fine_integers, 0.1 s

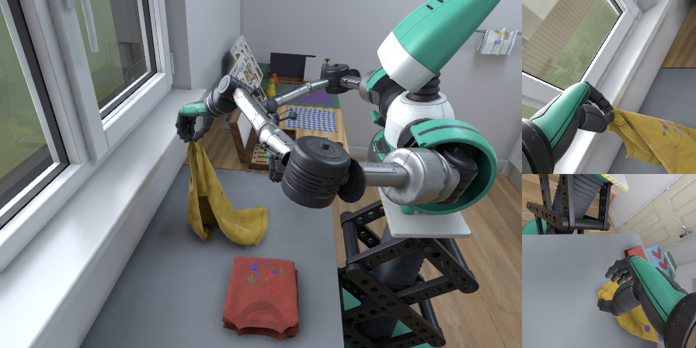R 387 -154 126, 10 6 -99, -57 82 -1, 46, tips 15 16 124, 22 77 125, 4 77 125, -12 78 122, -28 80 109. L 614 1 322, 25 0 -97, -81 54 -21, 0, tips 15 -44 121, 16 -58 126, 5 -57 126, -12 -50 122, -28 -52 109. Base. Camera 356 834 783, 7 -83 -56, -99 -11 4
38749,-15420,12562,-9003,28883,467,4572,1459,1641,12439,2152,7694,12520,391,7733,12521,-1230,7771,12162,-2800,8014,10882,61374,93,32156,-13947,25592,-1697,0,1505,-4439,12139,1607,-5839,12581,466,-5706,12596,-1244,-5006,12200,-2799,-5232,10933,0,0,0

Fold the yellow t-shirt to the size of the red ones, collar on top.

38329,-14865,12543,-8165,29039,574,4557,1471,1649,12441,2149,7700,12518,394,7700,12507,-1250,7704,12151,-2803,7951,10928,62386,-186,30981,-13426,25768,-1787,0,1922,-6959,10802,1997,-3663,11677,424,-4620,12088,-1245,-5085,12200,-2786,-5317,10934,-18,1,0
